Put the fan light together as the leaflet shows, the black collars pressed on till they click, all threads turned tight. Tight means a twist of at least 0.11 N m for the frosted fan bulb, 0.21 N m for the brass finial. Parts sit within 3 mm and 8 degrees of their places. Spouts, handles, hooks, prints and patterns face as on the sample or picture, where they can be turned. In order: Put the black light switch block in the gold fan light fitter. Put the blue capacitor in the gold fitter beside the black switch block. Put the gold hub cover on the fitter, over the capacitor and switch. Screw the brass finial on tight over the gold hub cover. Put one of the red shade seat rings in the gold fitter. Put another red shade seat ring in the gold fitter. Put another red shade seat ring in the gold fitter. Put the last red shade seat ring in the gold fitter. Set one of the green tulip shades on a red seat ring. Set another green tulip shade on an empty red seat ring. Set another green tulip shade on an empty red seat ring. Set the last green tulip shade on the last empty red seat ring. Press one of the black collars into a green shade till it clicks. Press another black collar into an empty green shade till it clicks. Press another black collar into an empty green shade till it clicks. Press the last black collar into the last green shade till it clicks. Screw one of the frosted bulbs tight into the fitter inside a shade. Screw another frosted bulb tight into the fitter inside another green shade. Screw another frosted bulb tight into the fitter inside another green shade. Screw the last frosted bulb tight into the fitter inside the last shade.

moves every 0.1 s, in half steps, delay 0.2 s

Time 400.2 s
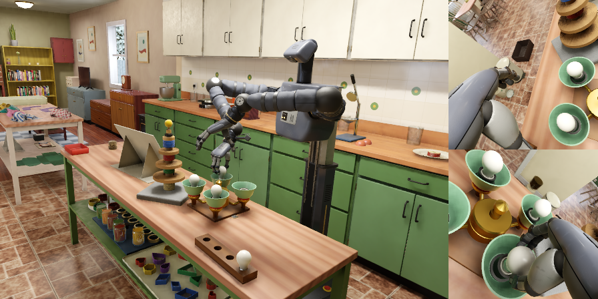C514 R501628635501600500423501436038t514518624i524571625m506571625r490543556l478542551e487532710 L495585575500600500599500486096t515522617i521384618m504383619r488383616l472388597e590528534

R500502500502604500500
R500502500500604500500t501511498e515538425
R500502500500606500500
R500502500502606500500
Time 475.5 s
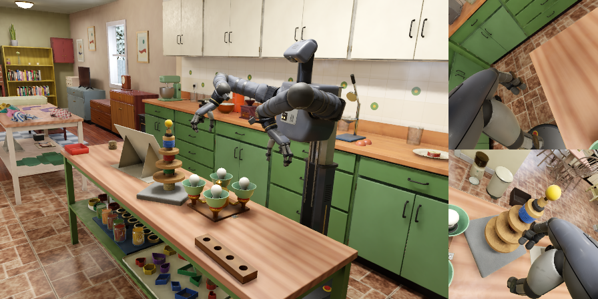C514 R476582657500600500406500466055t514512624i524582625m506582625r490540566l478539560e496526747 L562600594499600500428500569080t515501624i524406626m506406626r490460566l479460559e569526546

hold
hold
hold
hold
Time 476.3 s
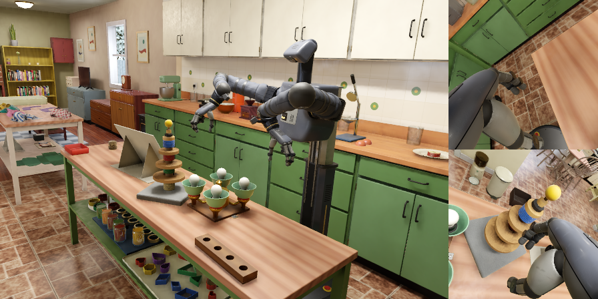C514 R476582657500600500406500466055t514512624i524582625m506582625r490540566l478539560e496526747 L563600594500600500428500569080t515501624i524406626m506406626r490460566l479460559e570526545

hold
hold
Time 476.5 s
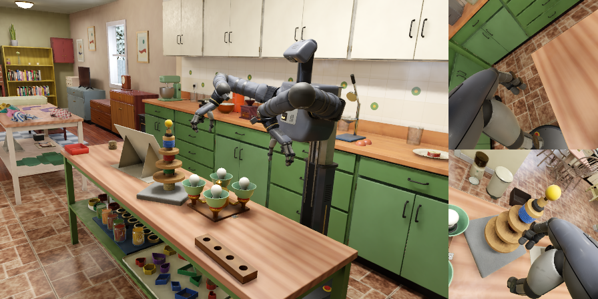C514 R476582657500600500406500466055t514512624i524582625m506582625r490540566l478539560e496526747 L563600594500600500428500569080t515501624i524406626m506406626r490460566l479460559e570526545

hold
hold
hold
hold
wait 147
done
